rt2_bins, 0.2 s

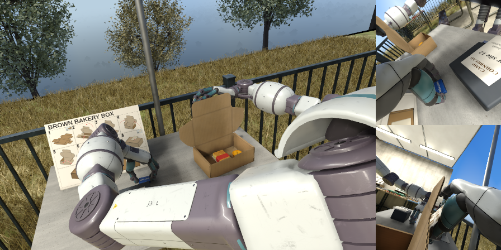R 849 12 225, -18 81 -56, 8 58 81, 119, tips 21 -14 152, 30 129 154, 6 130 154. L 763 376 39, -1 1 -100, 20 98 0, 44, tips 21 -25 153, 30 -89 155, 6 -89 154. Base. Camera -52 454 722, 82 -30 -49, -40 -91 -10

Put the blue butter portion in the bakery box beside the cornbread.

0 128 128 128 128 128 128 0 128 128 128 128 128 128 128 128 128 127 127 162 128 128 128 191 128 128 128 128 128 128 128 128 128 128 128 128
